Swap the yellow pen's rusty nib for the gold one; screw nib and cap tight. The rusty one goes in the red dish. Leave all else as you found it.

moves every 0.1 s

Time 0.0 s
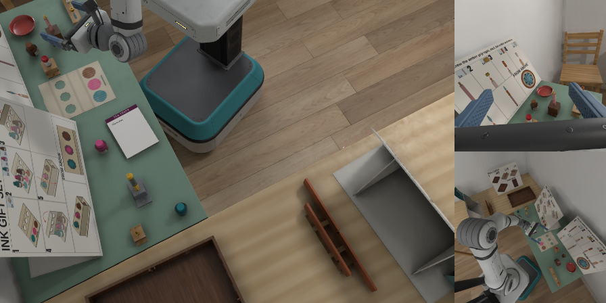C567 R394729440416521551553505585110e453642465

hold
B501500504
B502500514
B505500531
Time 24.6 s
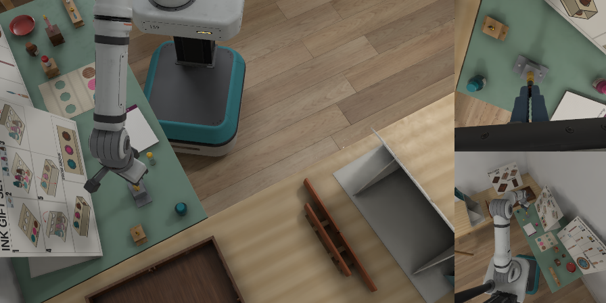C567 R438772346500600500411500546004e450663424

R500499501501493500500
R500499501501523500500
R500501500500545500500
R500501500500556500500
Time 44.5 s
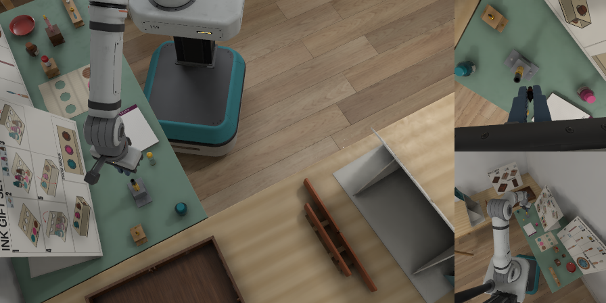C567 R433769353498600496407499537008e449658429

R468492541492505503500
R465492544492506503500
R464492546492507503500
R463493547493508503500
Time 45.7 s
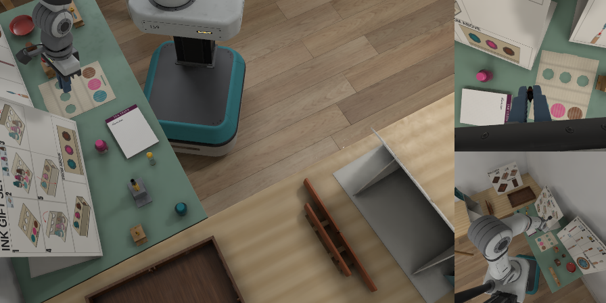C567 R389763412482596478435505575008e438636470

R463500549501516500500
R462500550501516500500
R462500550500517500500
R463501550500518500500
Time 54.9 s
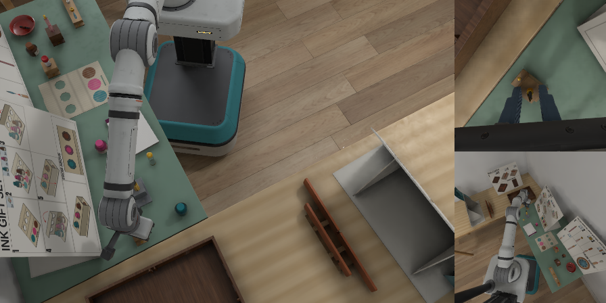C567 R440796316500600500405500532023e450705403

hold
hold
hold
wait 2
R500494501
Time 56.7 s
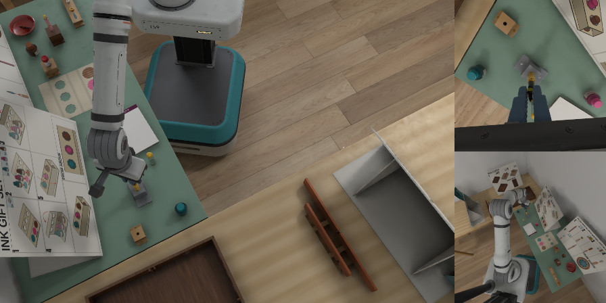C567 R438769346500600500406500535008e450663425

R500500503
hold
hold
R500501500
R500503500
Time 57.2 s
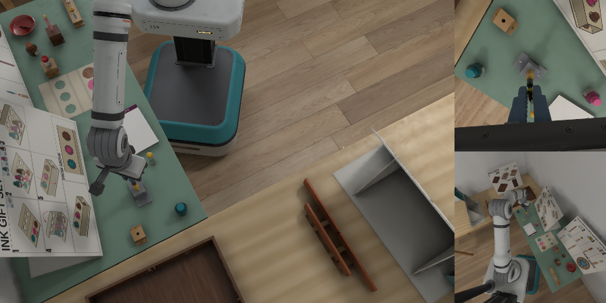C567 R438769346500600501406500534008e450662425

R500505500
R500506500
R500507500
R500507501
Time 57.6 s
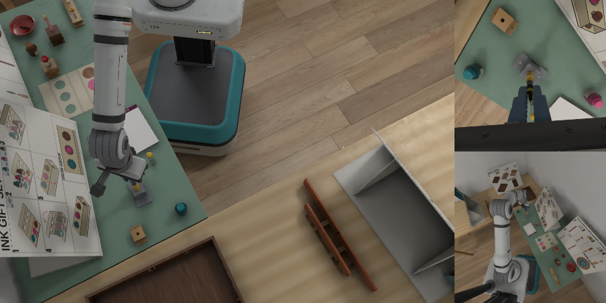C567 R438771346500600501406500534008e450663424

R500506501
R500507500
hold
R500500500
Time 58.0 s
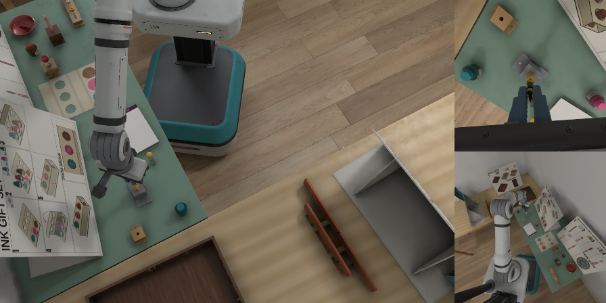C567 R438773347500600501406500534008e450664423

hold
hold
R500499500499524500500
R500500500499547500500
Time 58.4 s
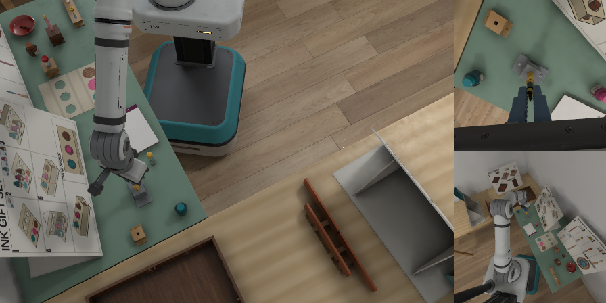C567 R438773347500600501411500545008e450664424

R500500500500558500500
R500500500500558500500
R500500500500558500500
R500500500500558500500
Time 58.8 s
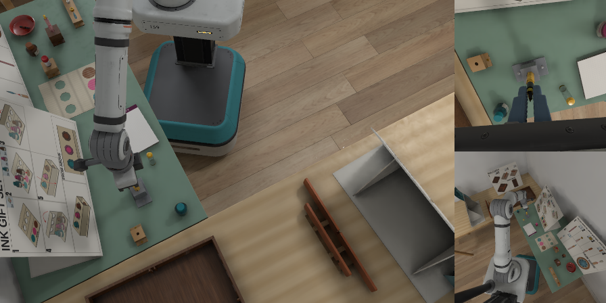C567 R438773347500600500483500599008e450664424

R500500500500559500500
R500500500500559500500
R500500500500558500500
R500500500500558500500
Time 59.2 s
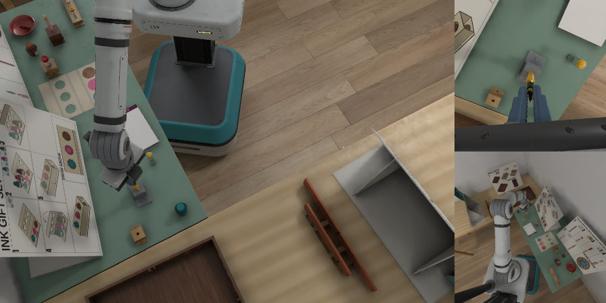C567 R438773347500600500562500579008e450664424

R500500500500559500500
R500500500500559500500
R500500500500558500500
R500500500500558500500
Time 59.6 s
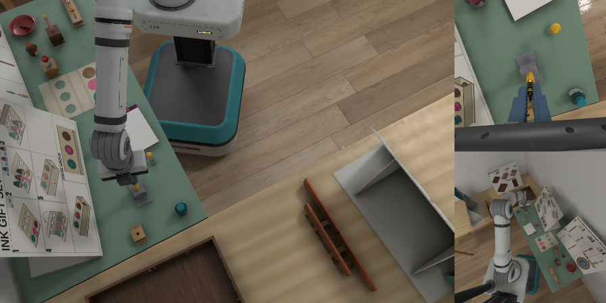C567 R438773347500600500600500507008e450664424

R500500500500559500500
R500500500500559500500
R500500500500558500500
R500500500500558500500
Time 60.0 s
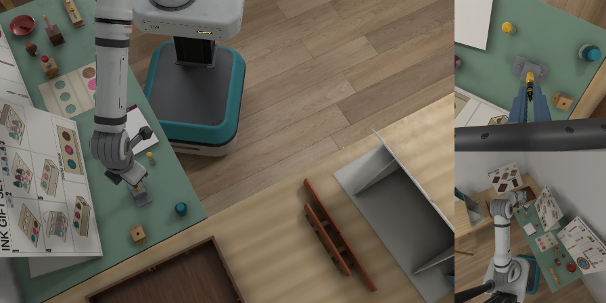C567 R438773347500600501572501431008e450664423

R500500500500559500500
R500500500500559500500
R500500500500559500500
R500500500500558500500
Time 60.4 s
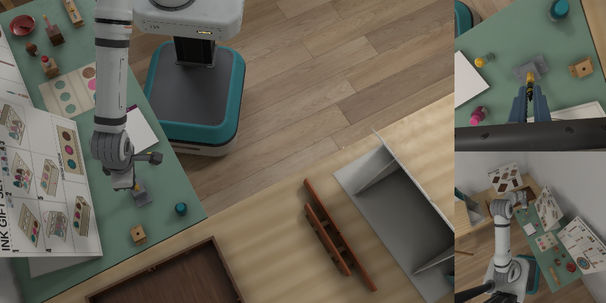C567 R438773347500600501507501400008e450664423

R500500500499558500500
R500500500499559500500
R500500500500559500500
R500500499500558500500
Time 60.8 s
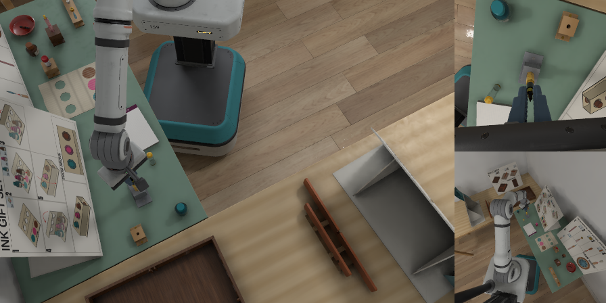C567 R438773347500600501424501436008e450664423

R500500500500558500500
R500500500500555500510
R500500500500534500507
R500500500500507500500
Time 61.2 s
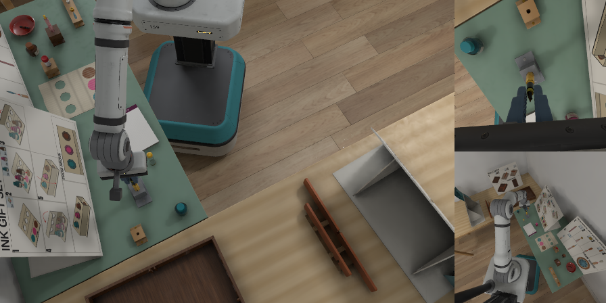C567 R438773347500600501400500490011e450664423

R500500500500477500500
R500500500500455500500
R500500500500444500500
R500499500500442500500
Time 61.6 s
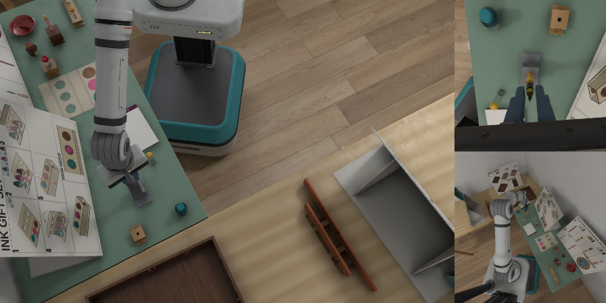C567 R438774346500600501418501442015e450664423

R500499500500442500500
R500499500500443500500
R500500500500443500500
R500500500500442500500
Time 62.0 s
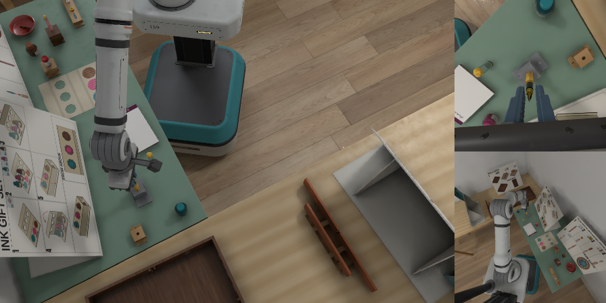C567 R438773346500600501497501400015e450664423

R500500500500442500500
R500499500500442499500
R500499501500442500500
R500500501500443500500
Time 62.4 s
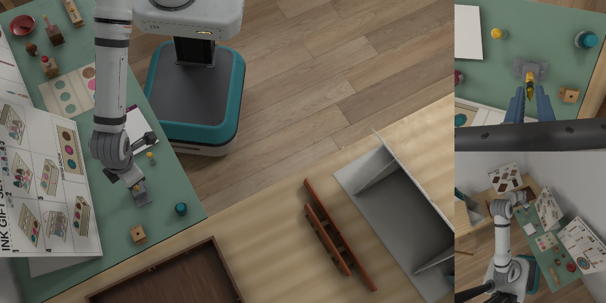C567 R438773346500600500572500430015e450664424

R501500500500443500500
R500500500500442500500
R500499500500442500500
R500499500500442500500
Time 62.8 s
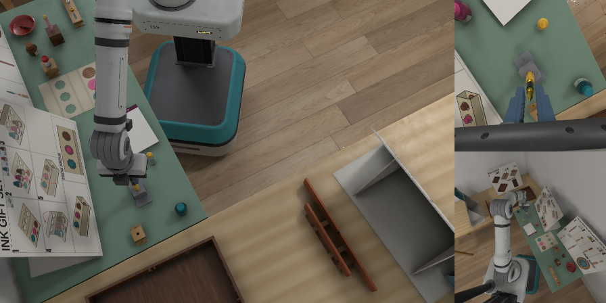C567 R439773346500600500600500505015e450664424

R500500500500442500500
R500500500500443500500
R500500501500443500500
R500499500500442501500
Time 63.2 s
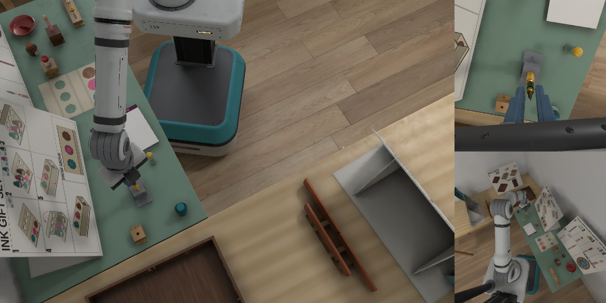C567 R439773347500600501564499577015e450664423

R500500500500442501500
R500499500500442500500
R500500501500442500500
R499499500500443500500
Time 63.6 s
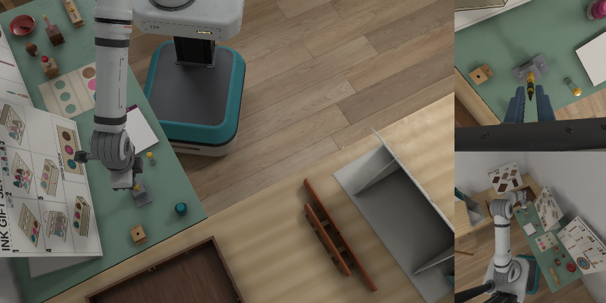C567 R438773347500600501487499599015e450664424

R500500500500443500500
R500500500500442500500
R500500500500442500500
R500499500500446500485
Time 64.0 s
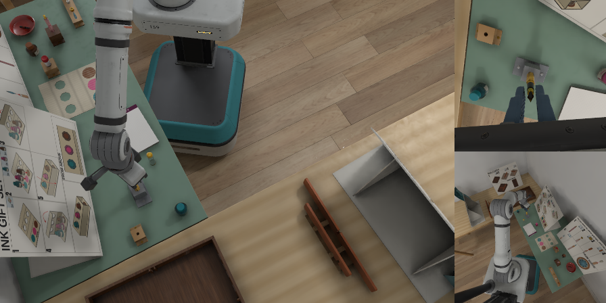C567 R438773346500600501418500558015e450664423

R500499500500462500500
R500500500500481500500
R500500500500494500500
hold
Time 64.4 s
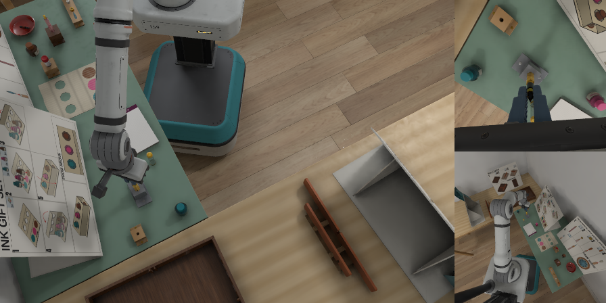C567 R438773346500600501406500535008e450664423

hold
hold
hold
R500500500500523500500
R500500500500546500500
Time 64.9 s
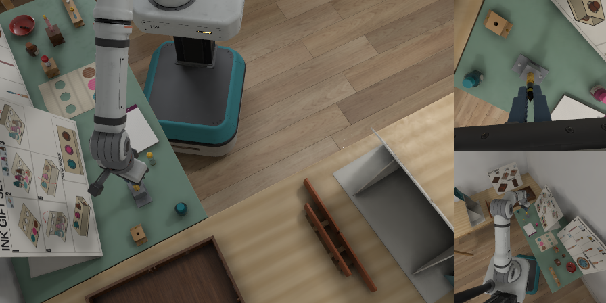C567 R438773346500600501416499554008e450664423

R500500500500558500500
R501500500500558500500
R501500500500558500500
R501500500500558500500
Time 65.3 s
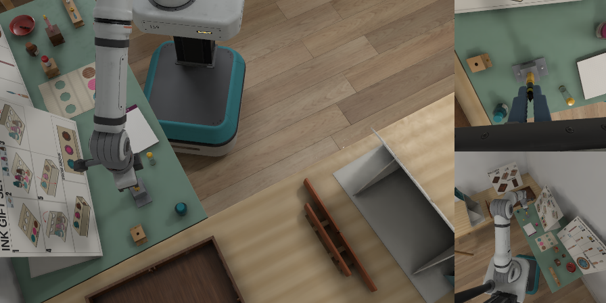C567 R438773347500600501483499598008e450664423

R501500500500559500500
R501500500499559500500
R501500500499559500500
R501500499500558500500
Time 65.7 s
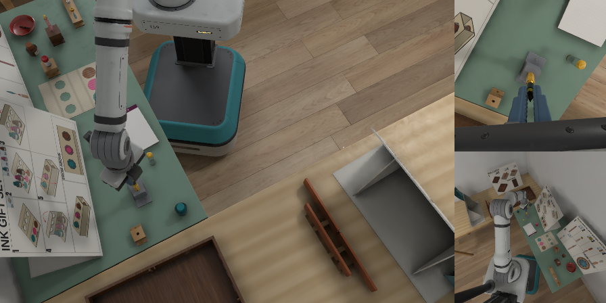C567 R438773347500600501562500579008e450664424

R501500499500558500500
R501500499500559500500
R500500499499559500500
R500500499499559500500
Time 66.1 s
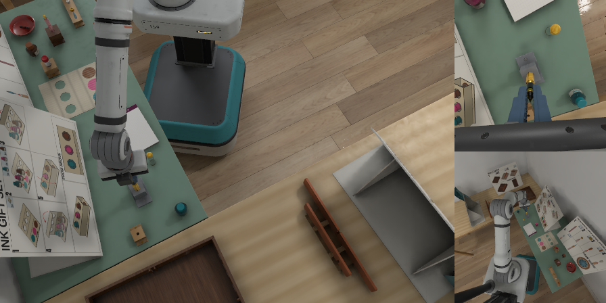C567 R438773347500600501600500507008e450664423

R500500499499558500500
R500500499500558500500
R500500499500559500500
R500500499499559500500
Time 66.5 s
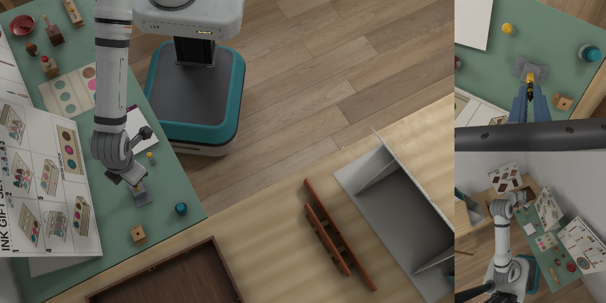C567 R439773347500600501572501430008e450664423

R500500499499558500500
R499500499500558500500
R499500499500559500500
R499500499500559500500
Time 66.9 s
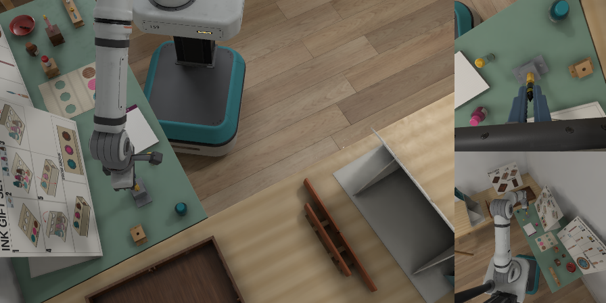C567 R439773347500600501507501400008e450664423

R499500500500559501500
R499500500500558501500
R499500500500558500500
R499500500500559500500
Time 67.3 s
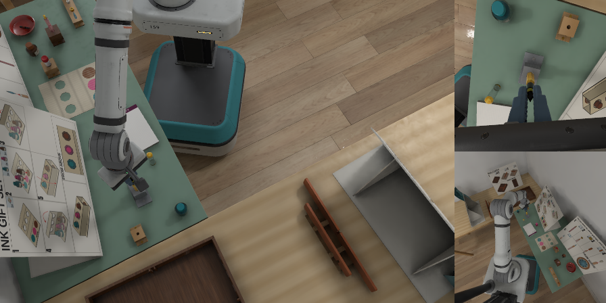C567 R439773346501600501424501436008e450664423

R500500500500559501500
R500500500500554501510
R500500500500533500507
R500500500500507500500
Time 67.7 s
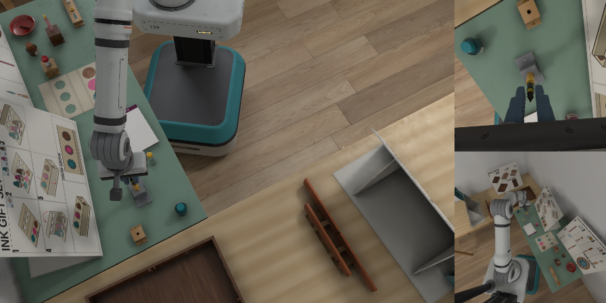C567 R439773346500600501401500490014e450664423

R500500500500477500500
R500500501500455500500
R500500501500444500500
R500500500500442500500
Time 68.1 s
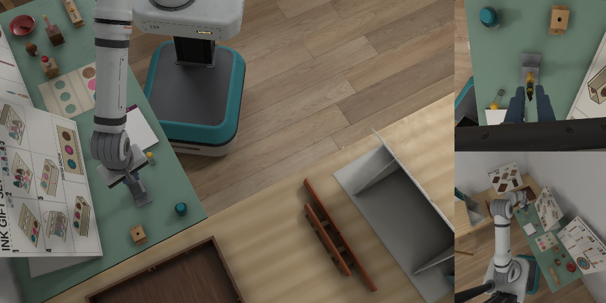C567 R438774347500600501425501434015e450664423

R500500500500442500500
R500500500500443500500
R500499500500443500500
R500499500500442500500
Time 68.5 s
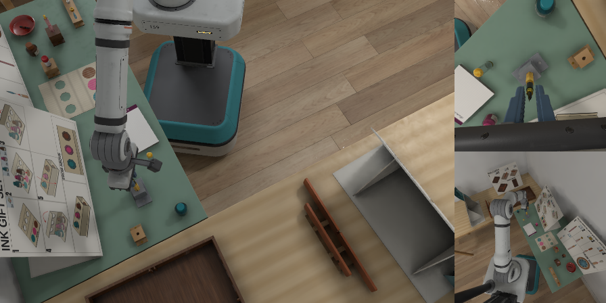C567 R439773346500600501497501400015e450664423

R500500500500442500500
R500500500500442500500
R500500500500442500500
R500499501500442500500
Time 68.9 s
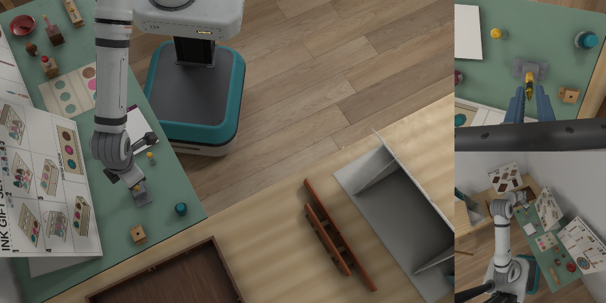C567 R439774346500600500564500424015e450664423

R500500501500443500500
R500500500500443500500
R500500500501442500500
R500500500501442500500
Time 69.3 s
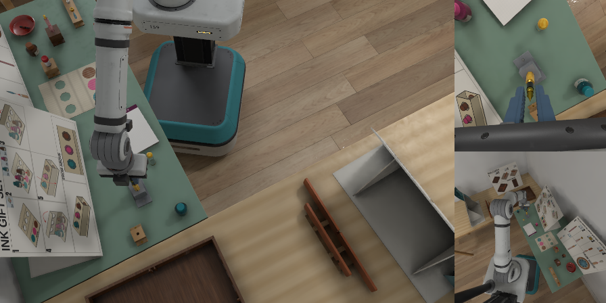C567 R438774346500600501600500506015e450664423

R500500500500442500500
R500499500500443500500
R500499500500443500500
R500499500500442500500
